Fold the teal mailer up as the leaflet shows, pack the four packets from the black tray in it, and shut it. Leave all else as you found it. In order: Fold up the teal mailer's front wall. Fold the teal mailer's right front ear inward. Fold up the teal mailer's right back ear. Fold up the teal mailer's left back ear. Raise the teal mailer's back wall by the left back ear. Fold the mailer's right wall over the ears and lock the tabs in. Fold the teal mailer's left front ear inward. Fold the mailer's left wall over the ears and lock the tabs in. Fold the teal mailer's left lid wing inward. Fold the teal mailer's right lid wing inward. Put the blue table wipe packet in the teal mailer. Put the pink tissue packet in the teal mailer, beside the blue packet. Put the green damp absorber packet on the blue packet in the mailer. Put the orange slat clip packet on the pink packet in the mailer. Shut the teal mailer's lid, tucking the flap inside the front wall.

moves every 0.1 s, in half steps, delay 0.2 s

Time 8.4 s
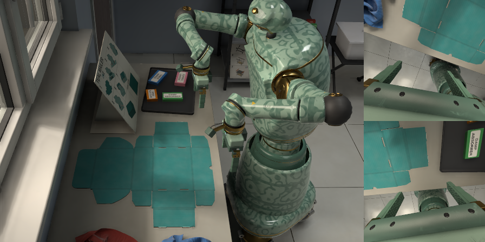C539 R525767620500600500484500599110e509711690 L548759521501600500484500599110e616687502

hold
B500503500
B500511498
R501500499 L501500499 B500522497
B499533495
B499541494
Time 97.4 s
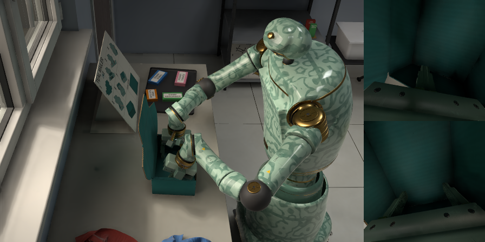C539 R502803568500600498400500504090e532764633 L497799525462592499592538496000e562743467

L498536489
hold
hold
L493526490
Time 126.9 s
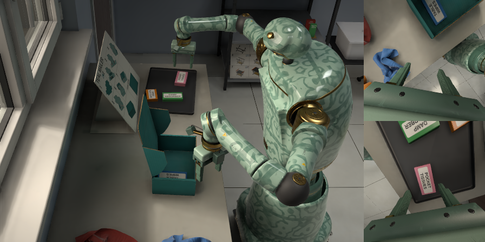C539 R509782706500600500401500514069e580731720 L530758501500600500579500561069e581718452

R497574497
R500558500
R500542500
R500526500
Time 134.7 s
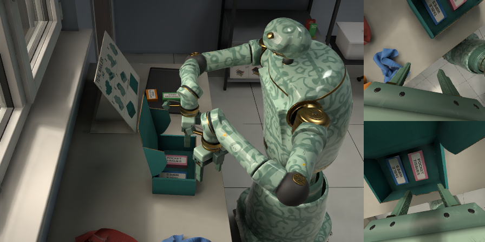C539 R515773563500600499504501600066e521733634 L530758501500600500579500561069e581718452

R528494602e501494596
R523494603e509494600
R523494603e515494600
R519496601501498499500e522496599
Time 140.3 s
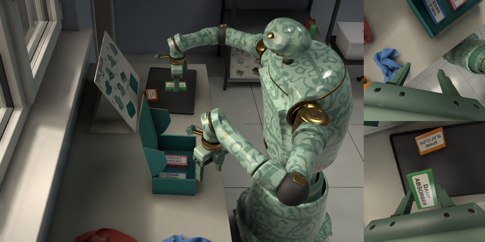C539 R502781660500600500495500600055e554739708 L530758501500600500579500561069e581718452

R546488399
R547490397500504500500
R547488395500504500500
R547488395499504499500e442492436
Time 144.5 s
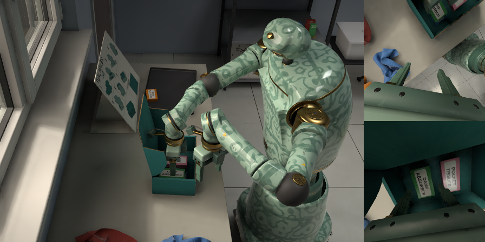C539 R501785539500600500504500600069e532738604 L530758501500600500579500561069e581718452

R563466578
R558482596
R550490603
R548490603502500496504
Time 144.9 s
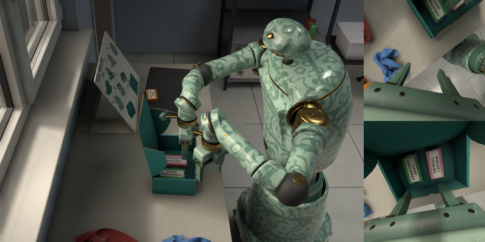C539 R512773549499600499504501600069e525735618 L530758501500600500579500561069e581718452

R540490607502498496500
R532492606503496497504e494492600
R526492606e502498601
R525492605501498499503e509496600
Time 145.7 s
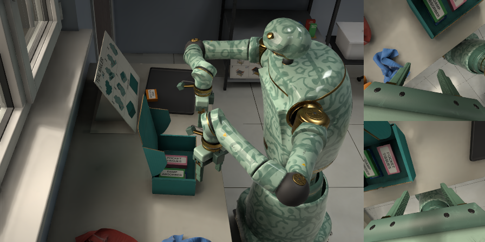C539 R526770591499600499502501600080e522732662 L530758501500600500579500561069e581718452

R438508586501494499500e536518575
R435508586501494499505e537516564
R435508586503494500500e536516557
R435508586501494501500e534516550
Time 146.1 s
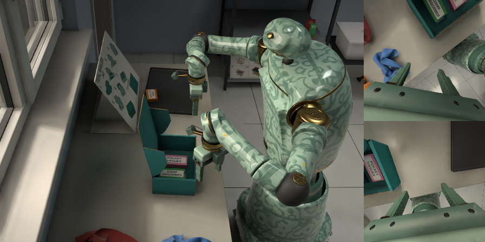C539 R521770608500600499498501600083e529735680 L530758501500600500579500561069e581718452

R435508586501494501500e533516543
R437506585501494501505e528514534
R437506585500494500500e524512527
R434508585500494500500e520512519
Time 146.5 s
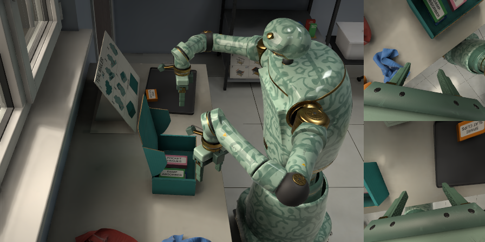C539 R507772626501600500494501600088e536739690 L530758501500600500579500561069e581718452

R434508585501494501500e515512511
R437508585501494501503e510514505
R438516581501494501500e504520499
R437528579e500526492
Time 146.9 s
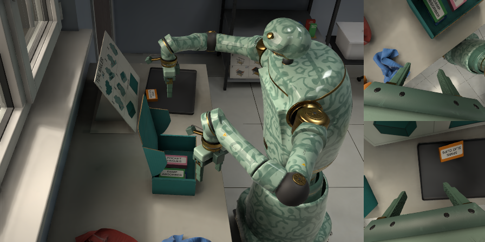C539 R493774644501600499489501599093e540741695 L530758501500600500579500561069e581718452

R438536578501496501500e498530483
R444536572e495528477
R467524547
R488510516
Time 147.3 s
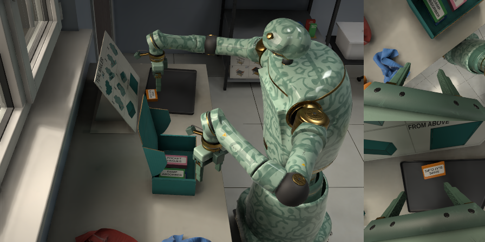C539 R480778661501600499486501599096e541746693 L530758501500600500579500561069e581718452

hold
hold
hold
hold
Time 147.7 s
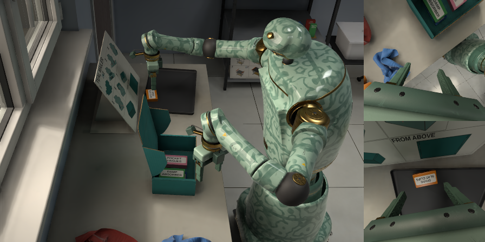C539 R474782669501600500485500599096e540748691 L530758501500600500579500561069e581718452

R501536504
R500570508
R500580506
R500566500
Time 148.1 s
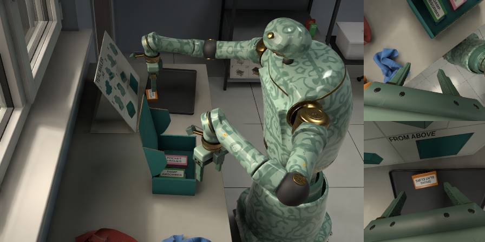C539 R474787669500600500485500599096e541749691 L530758501500600500579500561069e581718452

R503548500
R503534500
R500518500
hold
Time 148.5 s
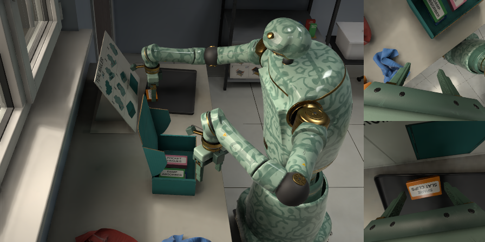C539 R474800670500600500485500599096e543757688 L530758501500600500579500561069e581718452

hold
R501498501500498500496
hold
R501500501500500500496
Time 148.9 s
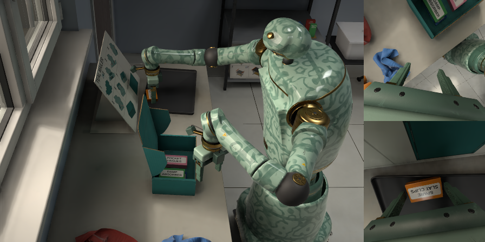C539 R474801670500600500485500599096e543758688 L530758501500600500579500561069e581718452

hold
R501498499500500500496
hold
R500498500500500500496
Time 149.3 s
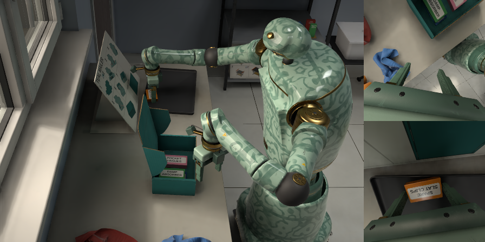C539 R474802670500600500484500599084e543758688 L530758501500600500579500561069e581718452

hold
R501500501500500500496
hold
R500494500500500500496
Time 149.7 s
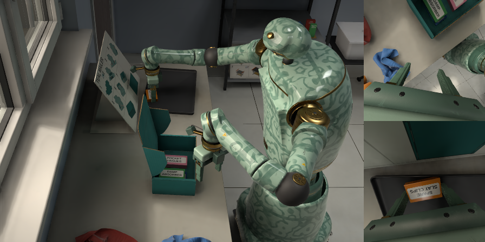C539 R474801670501600500484500599080e543758688 L530758501500600500579500561069e581718452

R500464500500500500505
R500434500e491476508
R501446501
R501478499500500500500
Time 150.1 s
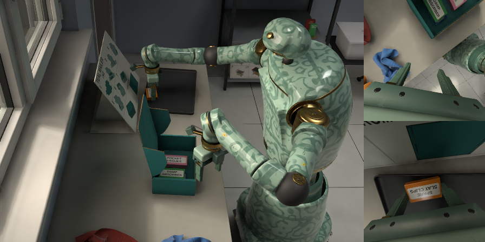C539 R474797670500600500484500599079e543757688 L530758501500600500579500561069e581718452

hold
hold
R517462480500502500500
R532426458
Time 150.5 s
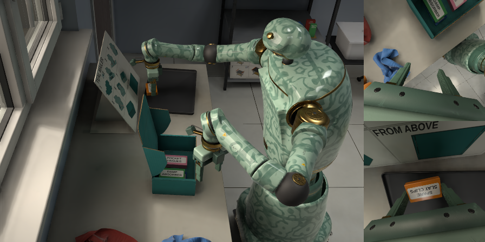C539 R474792670500600500484500599079e542754689 L530758501500600500579500561069e581718452

R542412445500504500500
R547426441499504499500
R556452430499504499500
R566476418499506499500
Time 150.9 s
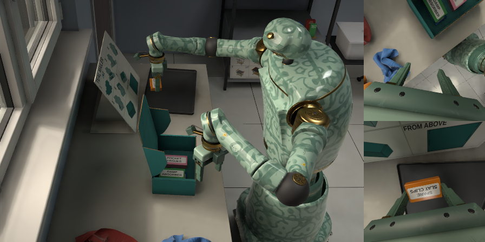C539 R480779661499600501486499599079e542748693 L530758501500600500579500561069e581718452

R571488411499506499500e492486497
R569490410499506499500e486490488
R569490410499506499500e481488482
R571490408499508499500e476486476
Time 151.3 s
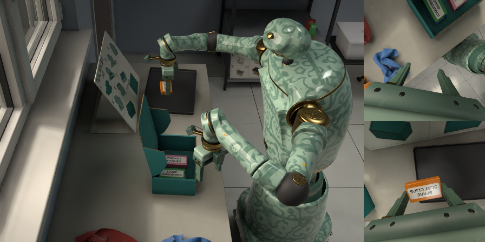C539 R493774645499600501490499600079e541742695 L530758501500600500579500561069e581718452

R571490411499506499500e472486469
R571490411499506499500e468484462
R571490411499506499500e465482453
R569490410499506499500e462482443
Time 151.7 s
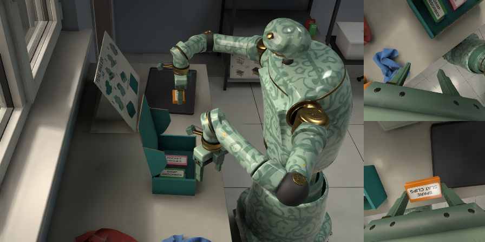C539 R505773628499600501494499600079e536739690 L530758501500600500579500561069e581718452

R569488410499506499500e461482436
R568490408499506499500e461480427
R553492406497506500500e463484415
R533496402497506500500e469490407
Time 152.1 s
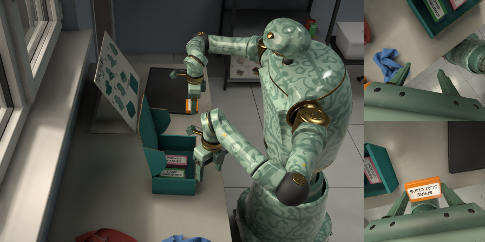C539 R521771608500600501500499600079e528735679 L530758501500600500579500561069e581718452

R509500397e474498397
R491502392e481502393
R480506389499502501500e488508392
R474506391499502501500e498510397
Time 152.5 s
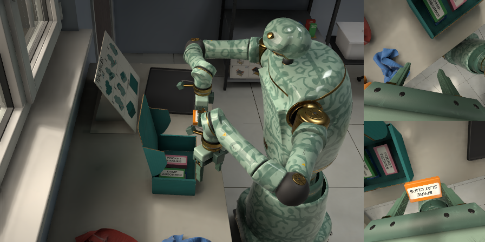C539 R526770587501600501503499600079e521732660 L530758501500600500579500561069e581718452

R458510406e506516408
R438516423e511524425
R423528445e514534441
R422538462e516540453
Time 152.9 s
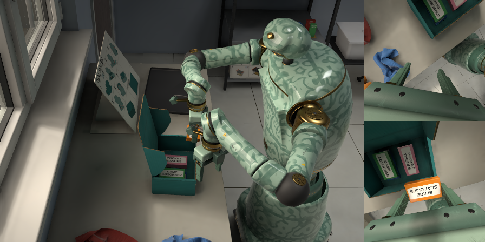C539 R518772567501600501504499600079e520733638 L530758501500600500579500561069e581718452

R434554481
R451568493
R470576500
R487576501
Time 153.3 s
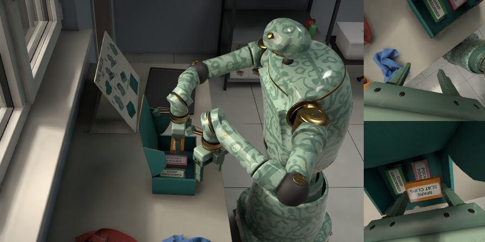C539 R504781560501600501504499600079e523741628 L530758501500600500579500561069e581718452

R499560501
R501542501499500501511
R501520501
hold
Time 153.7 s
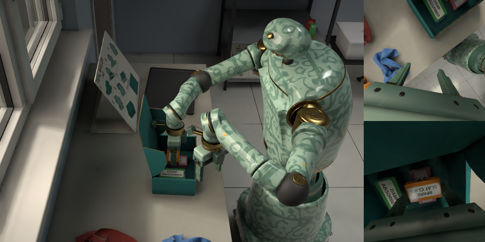C539 R501794560500600500504500600079e527750627 L530758501500600500579500561069e581718452

R501500499500500500500
hold
hold
hold
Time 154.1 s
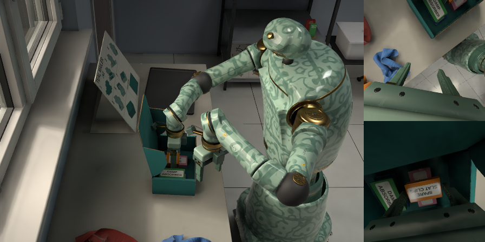C539 R501797560500600500504500600090e527752627 L530758501500600500579500561069e581718452

R501456501e492480500
R504416502501500501497e482454501
R508404500501494504500
R516418499504488507497
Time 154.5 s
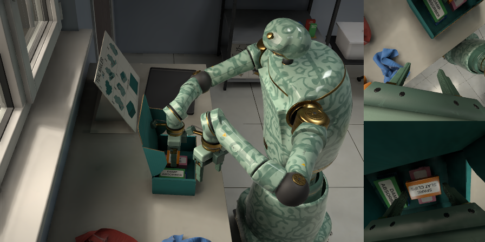C539 R501791560500600500504500600088e527751627 L530758501500600500579500561069e581718452

R520432498505480512500
R527444497506472519496
R531450499508468520500
R531452499508468520496e494468497
